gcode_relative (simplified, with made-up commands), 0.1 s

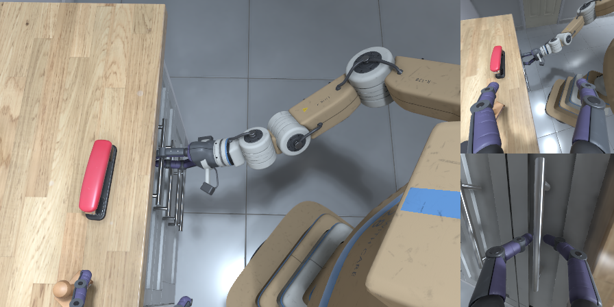R 532 71 792, 72 60 -34, 27 20 94, 17, tips 0 -16 146, 0 17 146. L 329 270 1082, 30 -70 -65, -91 -42 3, 126, tips 0 75 146, 0 -74 147. Camera 212 184 1718, 21 -24 -95, -78 -63 -1

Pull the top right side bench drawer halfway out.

T1 G91 G1 X0.0 Y0.0 Z0.0 A0.0 B0.0 C0.0 S0.0
T1 M100 (thumb) 0.0 9.2 -3.0
T1 M100 (index) 0.0 -12.6 -5.0
